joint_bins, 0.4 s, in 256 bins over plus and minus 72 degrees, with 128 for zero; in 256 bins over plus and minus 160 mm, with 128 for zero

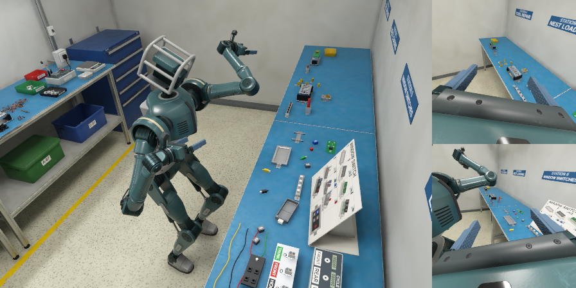R joints 6 45 42 134 -51 77 -41, 294 -231 362, 31 95 -7, 91 -28 32, 110. L joints 101 4 47 130 122 86 -73, 204 615 457, 36 89 -29, 90 -41 -13, 110. Torso joints 396. Base. Camera 879 -1109 1101, -39 71 -59, 90 44 -6

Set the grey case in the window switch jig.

128 128 128 128 128 128 128 255 128 128 128 128 128 128 128 255 128 153 169 127
